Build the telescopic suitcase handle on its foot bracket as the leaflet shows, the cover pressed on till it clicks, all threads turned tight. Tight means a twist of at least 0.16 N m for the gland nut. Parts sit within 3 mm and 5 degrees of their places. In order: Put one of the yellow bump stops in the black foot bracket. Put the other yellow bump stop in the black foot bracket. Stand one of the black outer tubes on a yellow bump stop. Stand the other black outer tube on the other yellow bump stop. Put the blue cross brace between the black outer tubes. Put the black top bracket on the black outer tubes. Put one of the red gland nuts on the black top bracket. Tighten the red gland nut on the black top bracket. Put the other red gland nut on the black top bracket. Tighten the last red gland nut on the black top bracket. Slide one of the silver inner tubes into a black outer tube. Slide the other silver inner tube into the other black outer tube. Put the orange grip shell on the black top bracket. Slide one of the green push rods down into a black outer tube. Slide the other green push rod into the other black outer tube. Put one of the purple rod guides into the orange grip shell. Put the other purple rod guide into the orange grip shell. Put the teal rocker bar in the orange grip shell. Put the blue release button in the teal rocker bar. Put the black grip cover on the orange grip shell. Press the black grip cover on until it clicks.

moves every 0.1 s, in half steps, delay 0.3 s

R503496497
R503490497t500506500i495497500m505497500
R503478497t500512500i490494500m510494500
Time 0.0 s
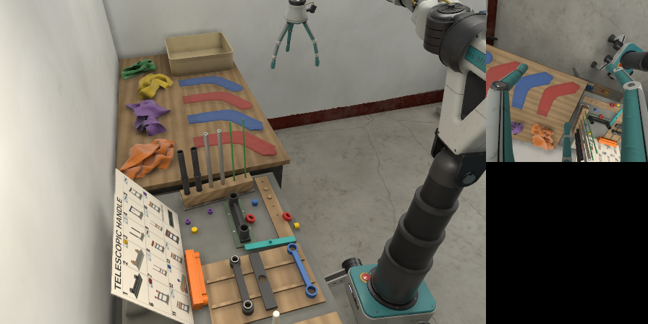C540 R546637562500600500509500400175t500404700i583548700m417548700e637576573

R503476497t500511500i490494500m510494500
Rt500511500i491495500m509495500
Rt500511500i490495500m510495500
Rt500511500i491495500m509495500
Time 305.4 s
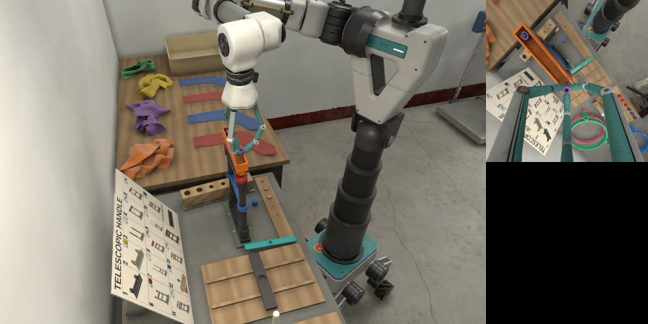C540 R496638425500600503557503418013t500487699i511506699m488507699e477567513

R501526502494500499500
R501530502494500499500
R501522502496500501500
R503514500
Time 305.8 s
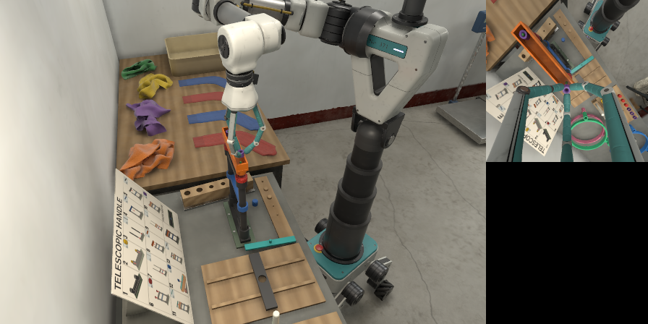C540 R496640425500600502557502418013t500487699i511506699m488507699e477568513

R504508499
hold
hold
R503498500
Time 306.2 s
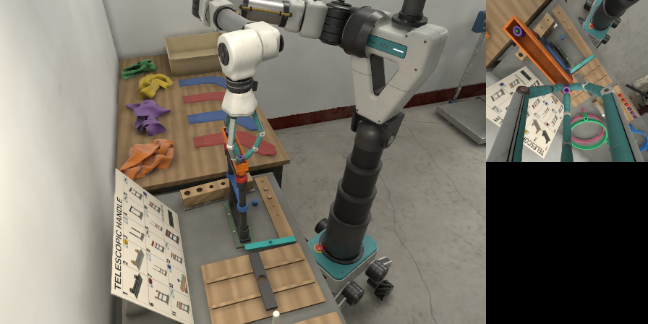C540 R496644425500600500557500418013t500487699i511506699m488507699e476571515

Rt500504499i494497498m508495497
hold
Rt500503499i495498499m506497498
Rt500501500i498499500m502499500
Rt500499500i501500500m499500500
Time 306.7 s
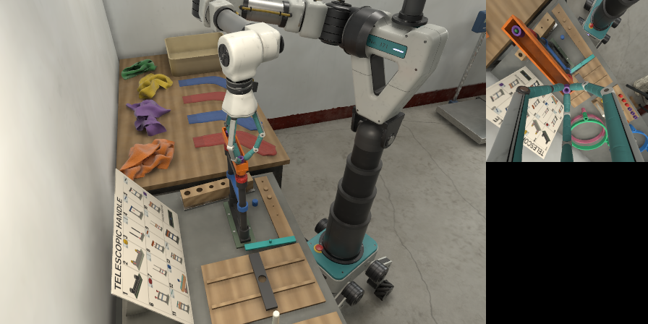C540 R496645425500600500557500418013t500487699i511506699m489506699e476571515

Rt500499500m499501500
Rt500498500i502501500m498501500
Rt500498500i502501500m498501500
Rt500497500i503502500m497501500
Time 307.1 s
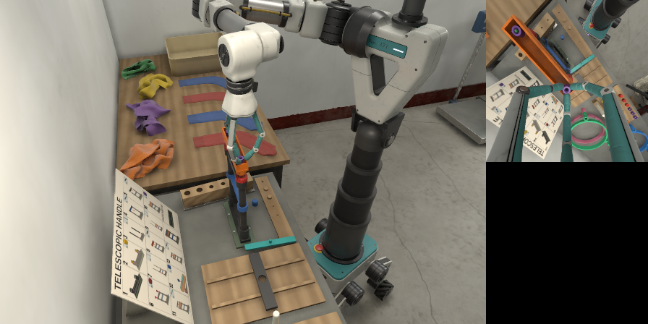C540 R496645425500600500557500418016t500485699i512507700m487507700e476571515

Rm498501500
Ri502501500
Rt500499500
hold
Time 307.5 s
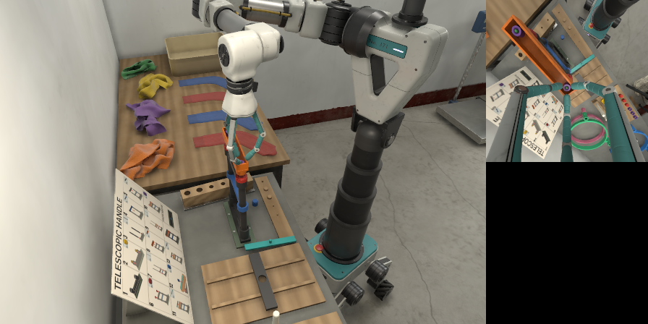C540 R496645425500600500557500418022t500482699i515508700m485508700e476571515

hold
R504480499
R512466498
R542468495497502500500
R577488490494504499500
R598512488493506498500e502494480
R601530488493508498500e500508474
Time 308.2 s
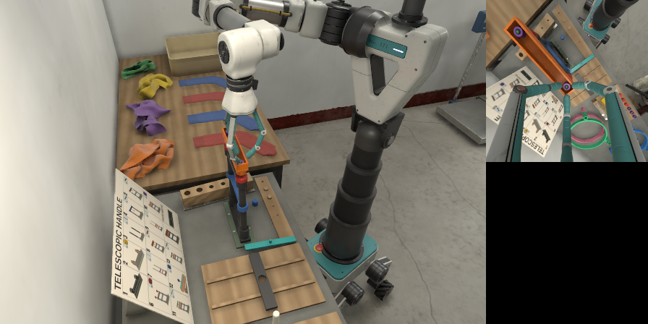C540 R496642425500600500557500418024t500481699i516509700m484509700e477570515

R582554490493508498500e497524480
R559578494493506498500e493544488
R532602498492506496500e491564502
R514616502492506496500e490574516
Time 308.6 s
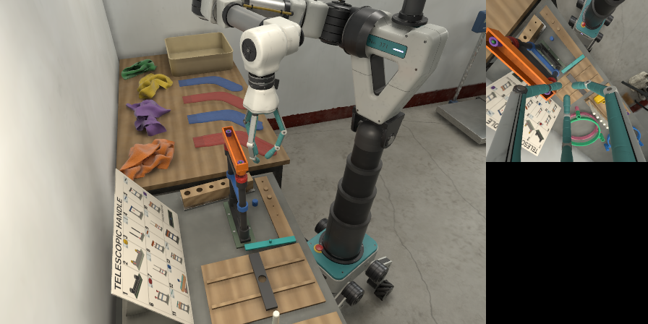C540 R511643423500600496555497416024t500481699i516509700m484509700e477569511

R505624503492506496500
R504626502492506499500
R504626502492508499500
R504626502492508499500
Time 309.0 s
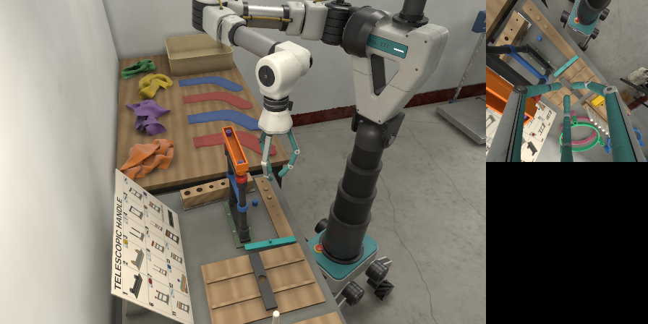C540 R518660422501600492551492414024t500481699i516509700m484509700e476578509

R503626503492506499500e505582519
R503626503492506499500e510580515
R503626503492506499500e512580518
R504622502492506499500e515580516
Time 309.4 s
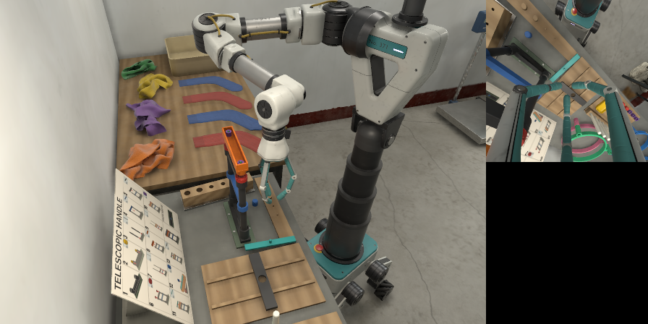C540 R519683422502599487547487413024t500481699i516509700m484509700e475594511

R504606502493506501500e514568514
R503584500
R503556497496502501500
R502534496
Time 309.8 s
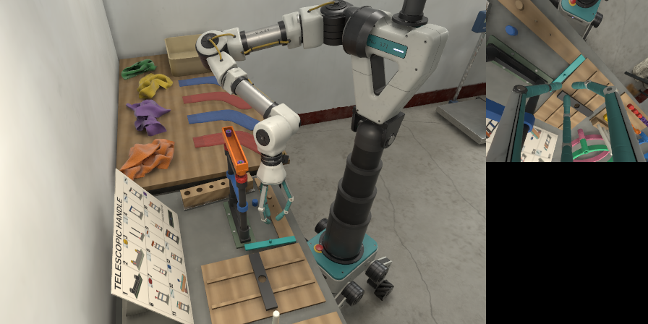C540 R519706422503598482543483412024t500481699i516509700m484509700e477608513

R502518496
R503510497
hold
hold
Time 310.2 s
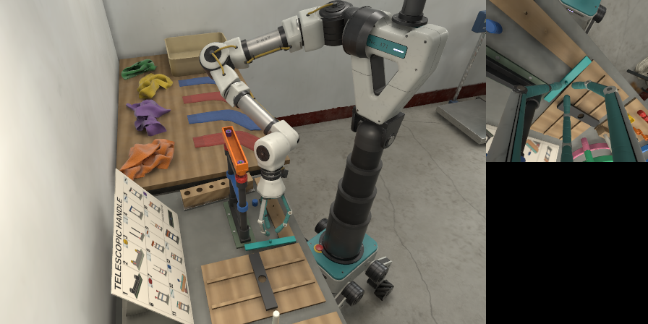C540 R519719422502598480542481411024t500481699i516509700m484509700e479616513

hold
R502508499
R502518496
R502530493
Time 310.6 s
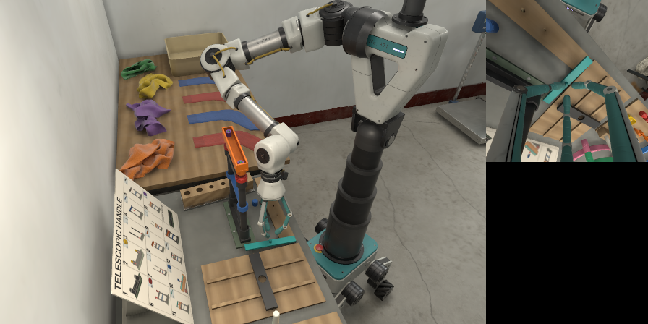C540 R519720421502598480542481411024t500481699i516509700m484509700e479617513

R504534492
R504534492
R502526493
R502516496
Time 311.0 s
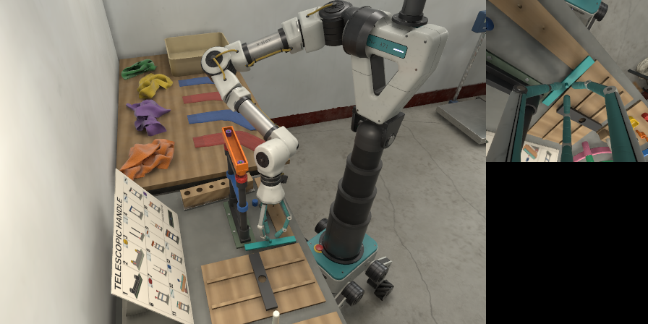C540 R519724421502598480542480411024t500481699i516509700m484509700e480619512

hold
hold
Rt500502500i497499500m503499500
Rt500505500i495497500m505498500
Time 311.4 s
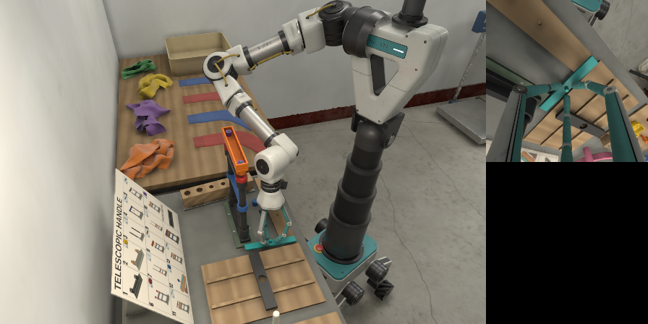C540 R519729420502598480542481411024t500481699i516509700m484509700e481622510

Rm505497500
Rt500505500i496497500m505497500
Rt500505500i495497500m505497500
Rt500505500m505497500
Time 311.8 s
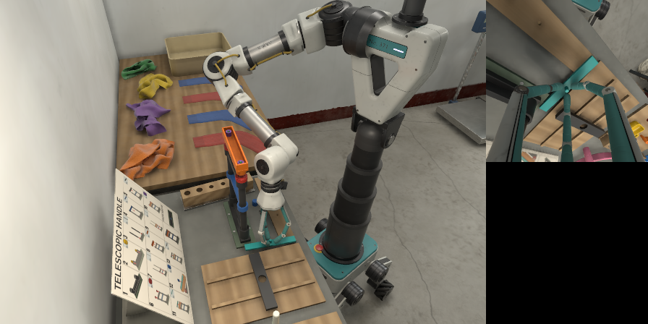C540 R519729420502598480542481411016t500485699i512507700m488507700e481623511

Rt500499500i495498500m505497500
Rt500502499i496498498m504497498
Rt500506498i492496496m507496496
Ri493496497
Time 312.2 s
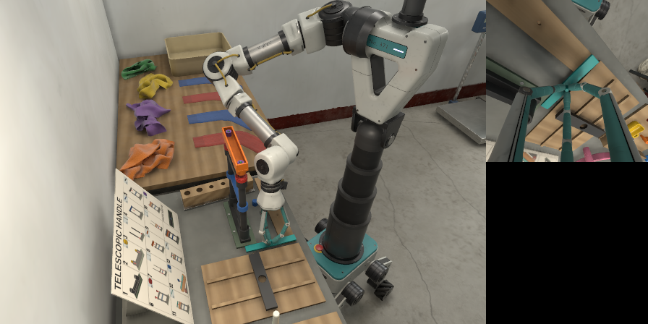C540 R519729420502598479542481411007t500490700i509505700m492505700e481623511

hold
hold
R503480500
R503458500
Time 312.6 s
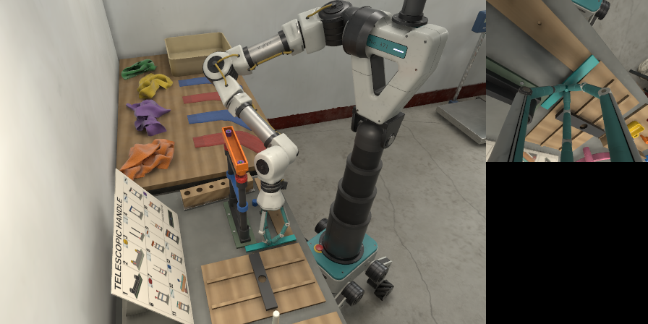C540 R519729420502598480542481411005t500490699i507504699m493504699e481623511

R503424497e485456507
R503400495e482444507
R502382493e479430506
R504376492e481428505
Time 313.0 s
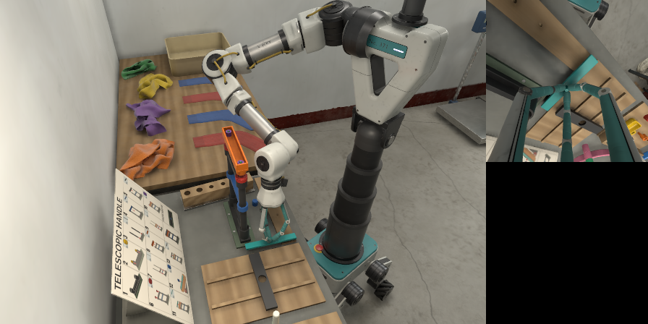C540 R519725420502598479542480411005t500490699i508504700m493504699e481621511

R502372490e483422504
R505372491
R504370492
R504370492
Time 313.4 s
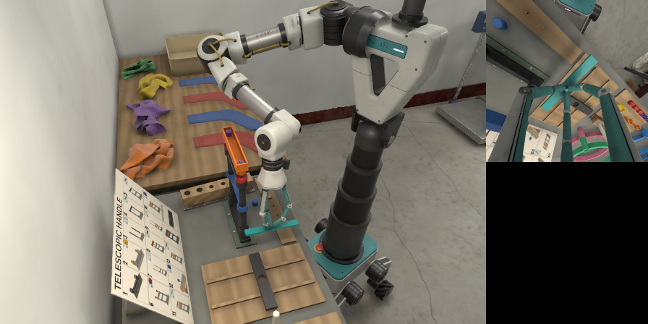C540 R519704418502598479542480411005t500490699i508504700m493504699e477610512

R502370490
R504372489e497422500
R504372489
R505372491
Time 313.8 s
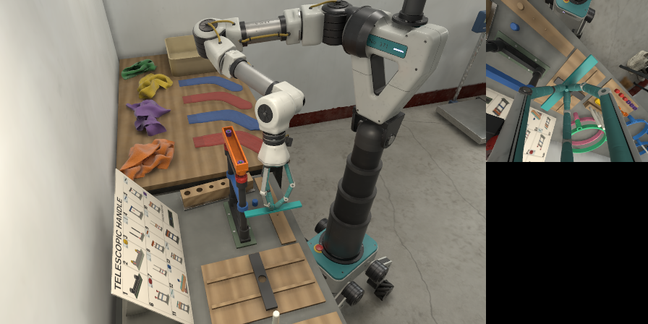C540 R519680417502598479542480411005t500490699i508504700m493504699e475597512

R504372492
R499376496e508426509
R493388503
R484402513
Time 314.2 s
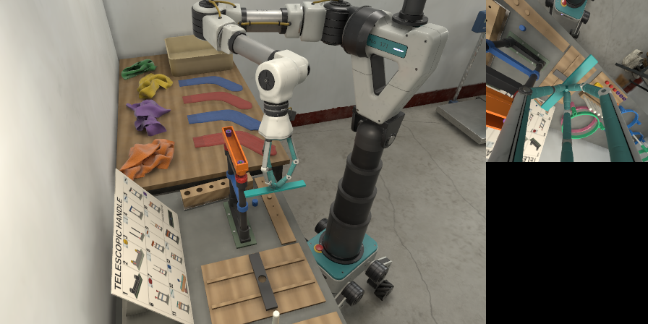C540 R519657415502598479542480411005t500490699i508504700m493504699e475583511

R481430518500488500500
R481454518500476500500i494495497m506496498
R483472517500464500500
R484480515501458502500
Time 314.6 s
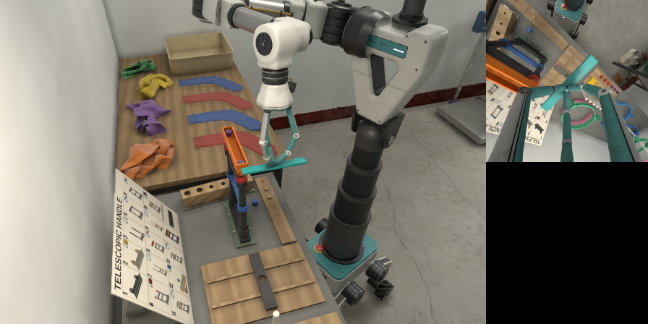C540 R517638416502598479542480411005t500490699i508504700m493504699e477571513

R484484515501456502500
R484486515501456502500
R484488518501456502500
R482488519500456500500e501502527
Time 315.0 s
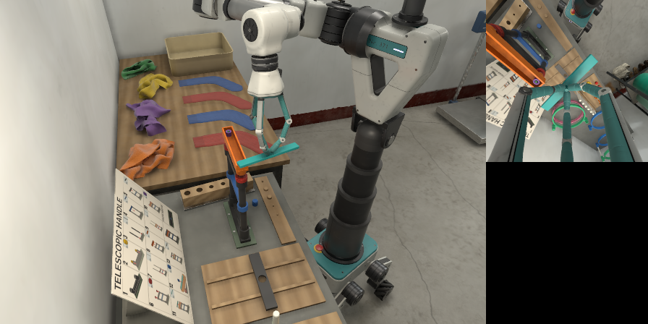C540 R513633420506598480561480423005t500490699i508504699m493504699e477570519

R481490521500458500500
R481490521498458501500
R479494522500456503500
R478494523500456503500
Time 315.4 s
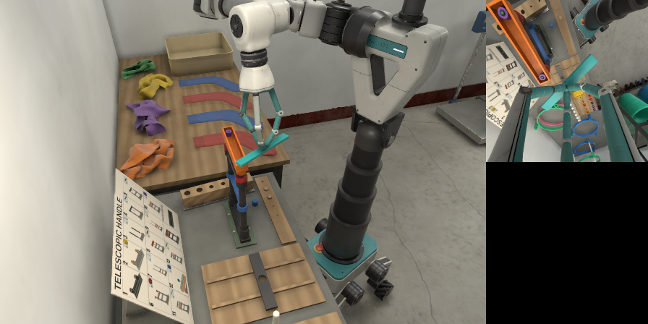C540 R510631423511598483580481443005t500490699i508504699m493504699e477571522

R476496524501456502500
R476498524500456500500
R476498524500456500500
R476498524500456500500
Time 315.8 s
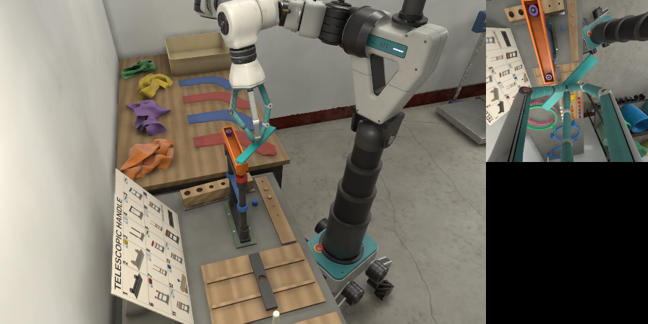C540 R506630428515598486592481467005t500490699i508504699m493504699e477572526

R477498526501456502500
R478498523498456501500
R476496524498456501500e502504519
R477496526498456501500
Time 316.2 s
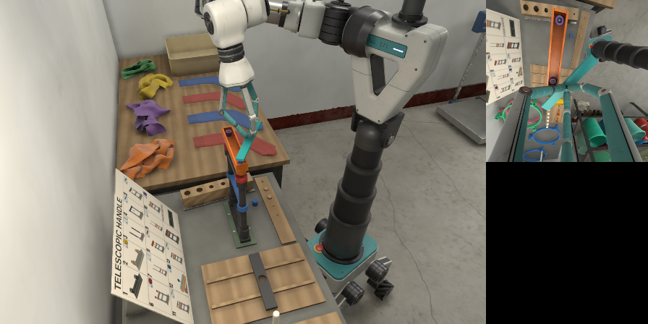C540 R501630433518598490598481493005t500490699i508504699m493504699e477574528

R477496526501456502500
R478498523501458502500
R481502521500458500500
R484508518500460500500
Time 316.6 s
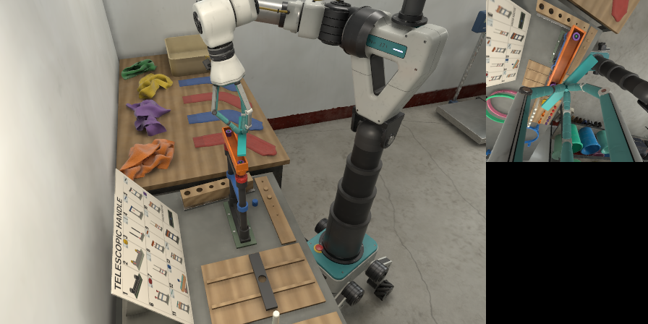C540 R496630438520598495596481521005t500490699i508504699m493504699e477575531

R488526514500472500500
R493542508
R498542504
R503532503
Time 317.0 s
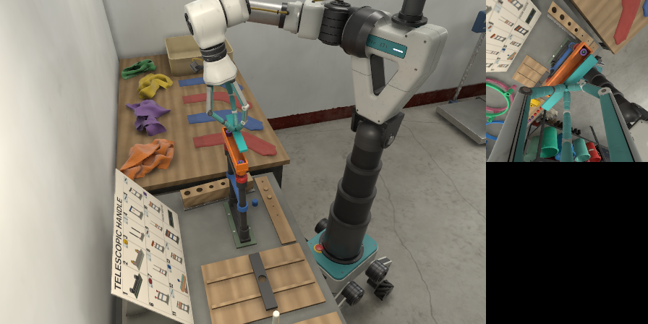C540 R492631442521598500587481545005t500490699i508504699m493504699e477577531

R503518500
R504510499
hold
R504500499498500501500
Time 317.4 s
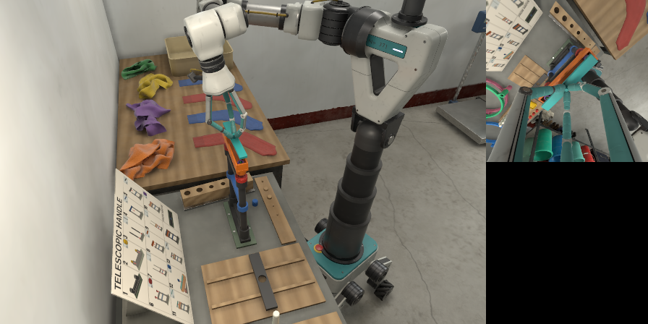C540 R491638443521598501586481547005t500490699i508504699m493504699e477581532

hold
Ri493497498m505495498
hold
hold
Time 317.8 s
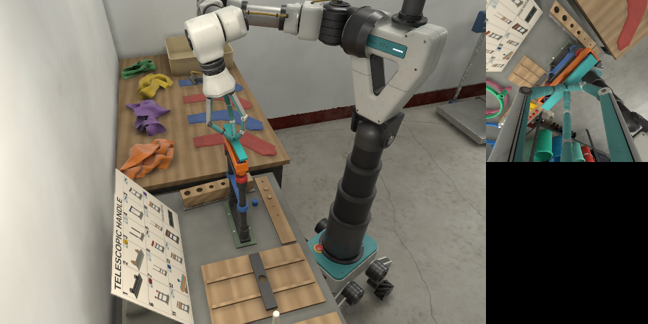C540 R491640443520598501586482548005t500490699i508504699m493504699e477582533

R504498502499504506500e503494513
R504500505496508511500i495495497m507496497
R504500505496508511500
R505500503496506508500
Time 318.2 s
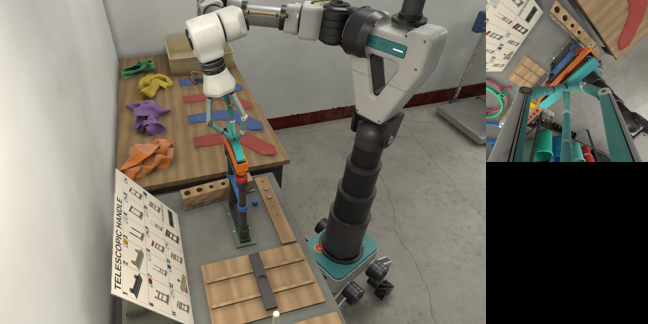C540 R491640443520598500586482547005t500490699i507504700m492503700e477582533

R504500502498504504500
hold
hold
Ri494496498m506497498
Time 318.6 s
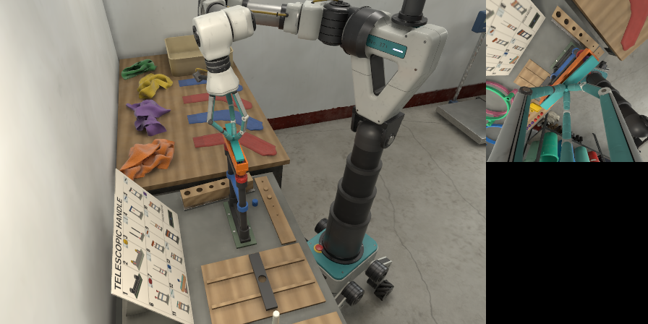C540 R491640443514599497589488544005t500490699i508504699m493504699e477581535

hold
hold
R502498499501498494500
R500500497500496487500
R500500497500494484500
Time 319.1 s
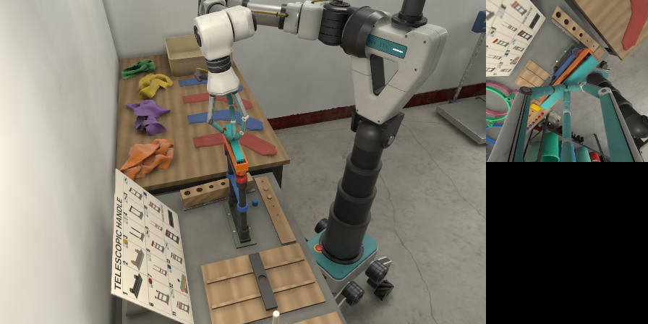C540 R491640444514599497589489543005t500490699i508504699m493504700e477581536

R500500497500496487500
R503500497501498492500
R502502499
R503502500
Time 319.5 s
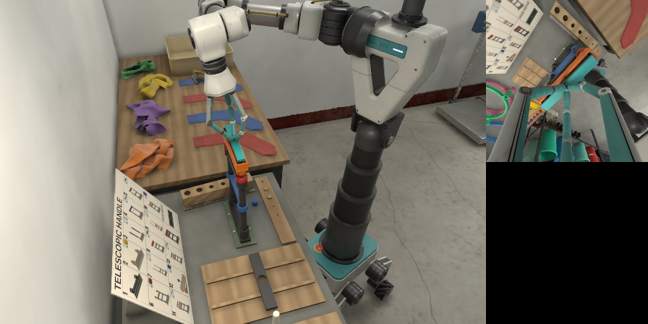C540 R491641443520598498588483545005t500490699i508504699m493504700e477582536

R501502502
R500500503
R500500503
R503500500499500506500
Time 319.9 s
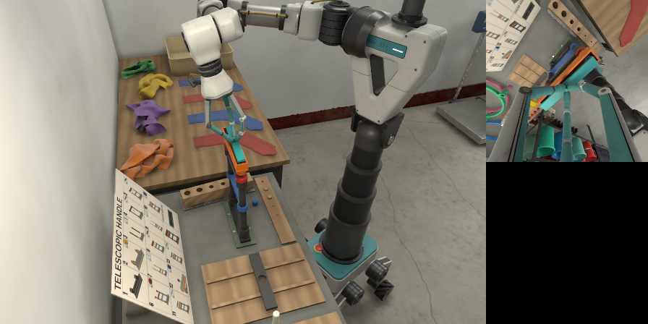C540 R491641443524597498587480546005t500490699i508503699m493504700e477583535

R507500499497500513500t500506498i494497498m506495498
R512500498498500517500
R513500500498500517500
R510502500499500511500
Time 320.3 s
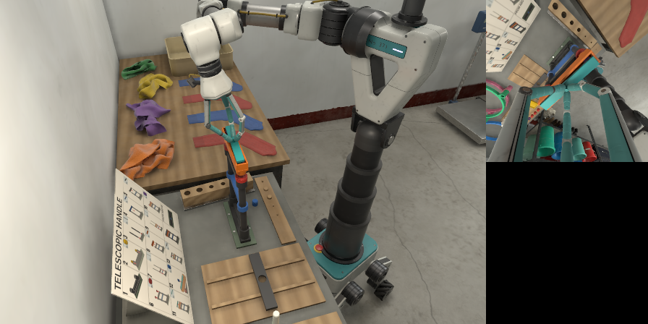C540 R491642444523597498587480546005t500490699i508503699m493504700e477583536

R507502499499500508500
hold
R504500499
Ri493498497m506495497
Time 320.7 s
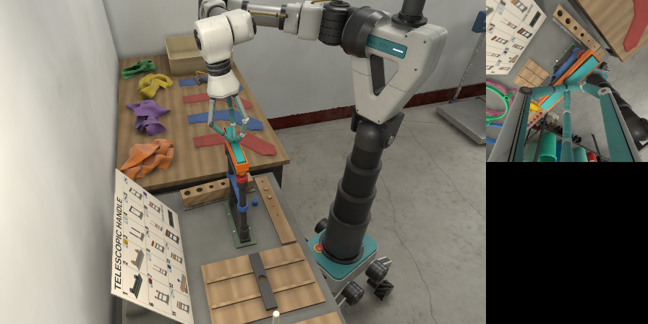C540 R491642444514599497588489546005t500490699i508503699m493504700e477583536

hold
hold
Rt500505498i494498498m505495497
Rt500502499i497499499m502498499
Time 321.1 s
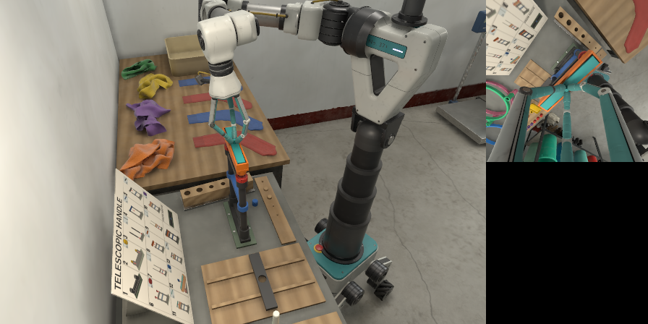C540 R491643444512599497588491546005t500490699i508504699m493504700e477583536

Rt500499500i501500500m500500501
Rt500499500m499500500
Rt500498500i502501500m499501500
Rt500498500i502501500m498501499
Rt500496500i503502500m497502500
Rt500496500i504503500m495503500
hold
Ri502502500
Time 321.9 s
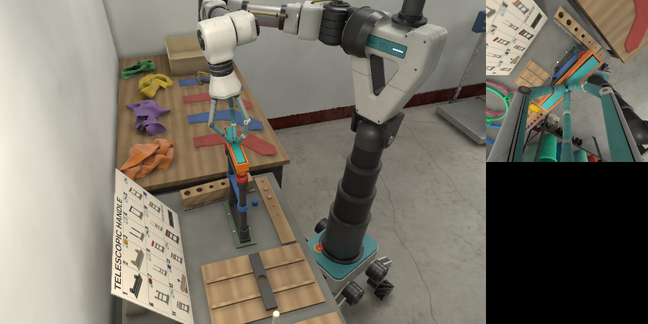C540 R491643444512599497588491546010t500488699i510505699m490506700e477583536

Ri501501500
R503496500
hold
R503494500
R504494499
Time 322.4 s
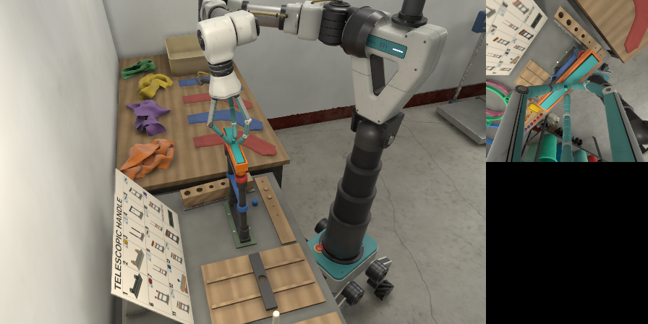C540 R491643444512599497588491546020t500484699i514508699m486508700e477583536

R504492499
R504490499
hold
hold
hold
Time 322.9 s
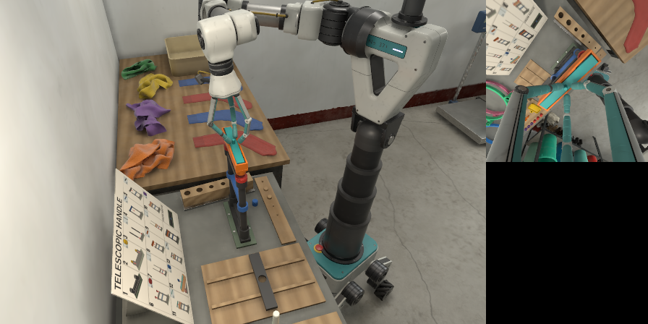C540 R492642444512599497588491546020t500484699i514508699m486508700e477582536

R503480500500502500500t500498500i501501500m499500499
R503458500500504500500t500493500i506503500m494503499
R504426499501512502500t500493501i506503500e503466500
R507410497503518503500e503454495
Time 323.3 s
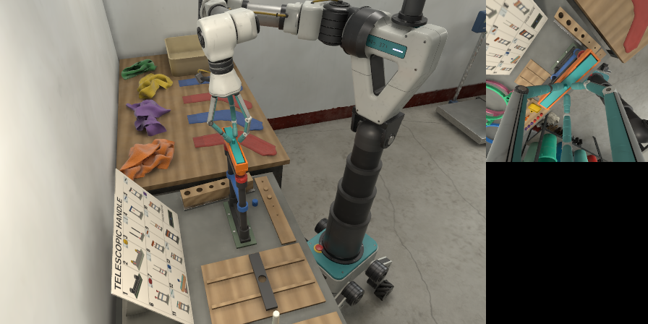C540 R492641444512599497588491546020t500484699i514508699m486508700e477582536

R516418495503522503500i502501500e504456492
R529448495503522503500
R545498492501524504500
R560544488501524504500
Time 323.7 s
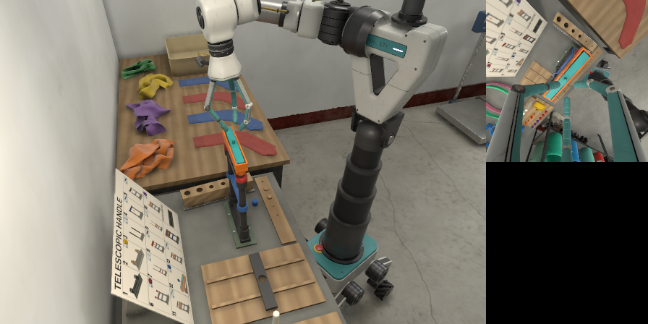C540 R492629443511599496592492539034t500477700i520512699m480511699e478577535

R571578484503524503500
R576592480501524502500
R577598481501524502500e493532472
R574598484501524502500
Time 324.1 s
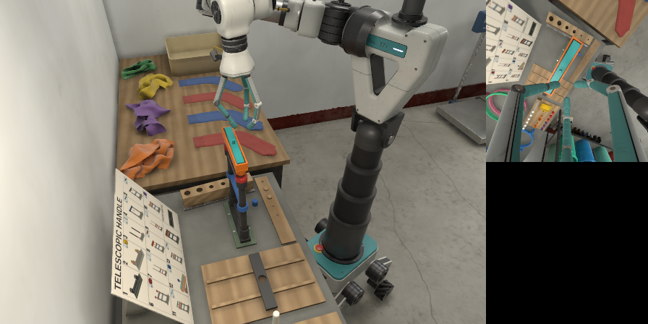C540 R499630442507600496597494524035t500476700i521512699m480511699e478574533

R568598489503524503500
R560600495503524503500
R548600505501524504500
R534598514500524503500
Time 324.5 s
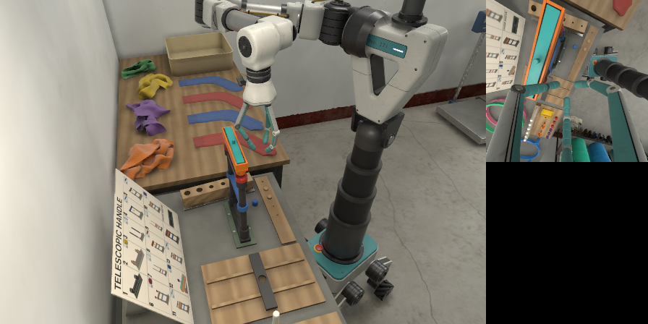C540 R512648438505600497599495509035t500476700i521512699m480511699e476579527

R520598525501524502500
R506598533503524503500
R494600543503524503500
R482598551503522503500
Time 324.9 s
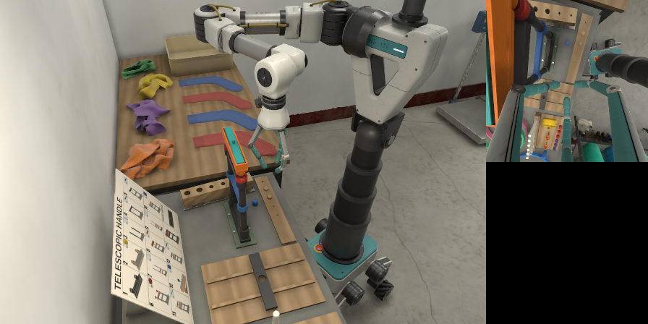C540 R520667440503600497600497494035t500476700i521512699m480511699e475589522

R472598558503522503500
R468598562503524503500
R465600564503524503500
R463600563503524503500
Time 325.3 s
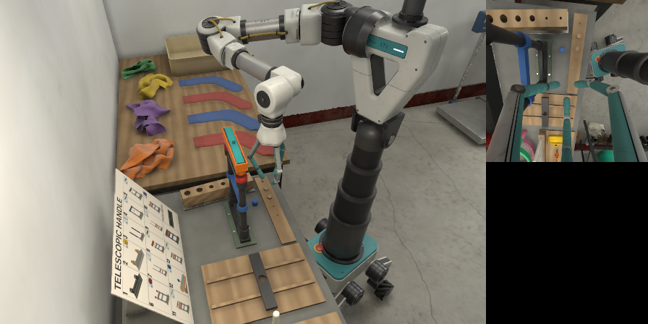C540 R518685448501600499598498479035t500476700i521512699m480511699e477600528

R466600560503522503500
R470598552503520503500
R482586535e516524526
R493572516501506502500
